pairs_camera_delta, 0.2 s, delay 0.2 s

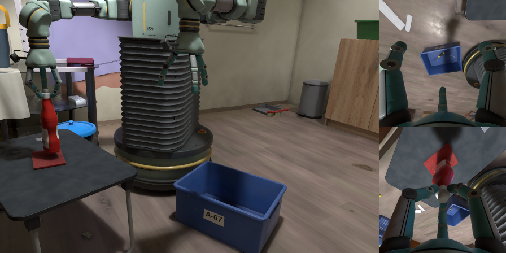R -492 -113 951, -4 95 32, 55 -25 79, 23, tips 0 -18 146, 16 9 146, -19 11 146. L -9 -128 842, -4 95 32, -97 -12 22, 142, tips 0 82 147, 71 -41 147, -71 -41 147. Camera 775, 4 -95 -31

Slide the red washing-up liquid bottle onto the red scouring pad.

R: position x=-15 y=+1 z=-6 rotation rx=-0.6 ry=-2.0 rz=-0.3 grip=-15 thumb thumb_x=+0 thumb_y=+29 thumb_z=-18 index index_x=-33 index_y=-19 index_z=-26 middle middle_x=+36 middle_y=-22 middle_z=-29 | L: position x=+0 y=+0 z=+0 rotation rx=-0.1 ry=+0.0 rz=+0.0
